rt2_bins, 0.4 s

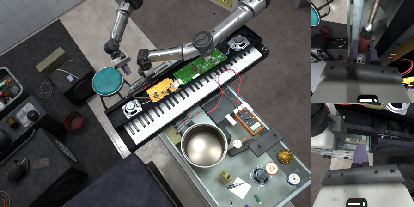R 717 -145 90, 22 79 -57, 96 -6 29, 0. L 650 -69 18, 15 6 -99, 22 97 9, 22. Base. Camera 1081 688 1476, -20 -38 -90, -65 74 -16

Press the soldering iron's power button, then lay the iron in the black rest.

0 139 165 110 129 127 128 255 127 128 128 128 128 128 254 128 128 128
